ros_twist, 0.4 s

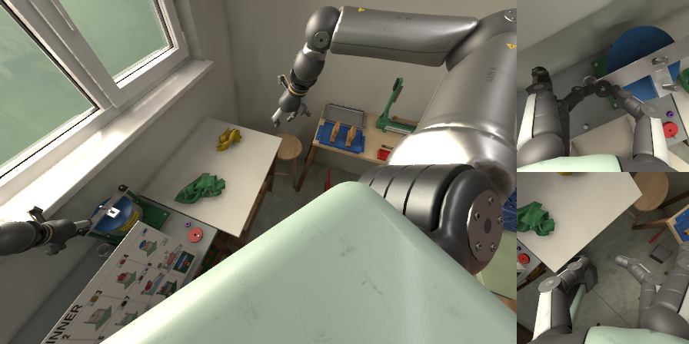R 500 -404 392, 25 0 -97, -1 -100 0, 37, tips 0 -28 145, 23 102 129, 0 26 146, -23 102 129. L 585 404 214, 40 7 -92, 10 -99 -3, 20, tips 0 20 144, 23 -85 143, 0 -18 146, -23 -81 144. Base. Camera 113 -38 834, 46 -30 -84, -54 -84 0

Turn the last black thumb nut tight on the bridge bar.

right_twist: {linear: {x: 0.000, y: -0.001, z: 0.000}, angular: {x: 0.00, y: 0.00, z: 0.00}}
right_gripper: {position: 0.037}
right_thumb: {thumb_x: 0.000, thumb_y: 0.000, thumb_z: 0.000}
right_index: {index_x: 0.000, index_y: 0.000, index_z: 0.000}
right_middle: {middle_x: 0.000, middle_y: 0.000, middle_z: 0.000}
right_ring: {ring_x: 0.000, ring_y: 0.000, ring_z: 0.000}
left_twist: {linear: {x: 0.000, y: 0.000, z: 0.000}, angular: {x: -0.02, y: 0.09, z: 0.15}}
left_gripper: {position: 0.019}
left_thumb: {thumb_x: 0.000, thumb_y: 0.044, thumb_z: 0.016}
left_index: {index_x: 0.000, index_y: 0.004, index_z: 0.005}
left_middle: {middle_x: 0.000, middle_y: -0.065, middle_z: 0.028}
left_ring: {ring_x: 0.000, ring_y: -0.005, ring_z: -0.003}
cmd_vel: {linear: {x: 0.000, y: 0.000}, angular: {z: 0.000}}
